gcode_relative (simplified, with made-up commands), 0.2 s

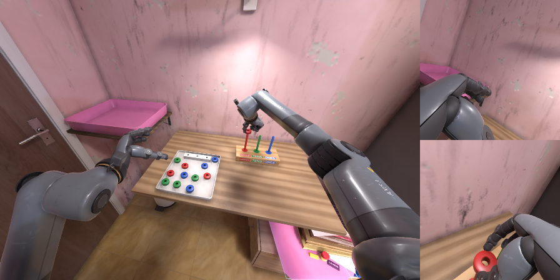R 777 -318 195, 34 11 -93, 23 -97 -3, 19, tips 17 22 123, 26 70 125, 6 45 63, -14 43 56. L 520 116 332, 61 -68 -42, -80 -53 -30, 96, tips 17 13 122, 29 -106 124, 6 -107 125, -18 -107 121. Camera 138 -11 603, 81 -11 -58, -13 -99 0

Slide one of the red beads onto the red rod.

T1 G91 G1 X0.0 Y0.0 Z0.0 A0.0 B0.0 C0.0 S3.5
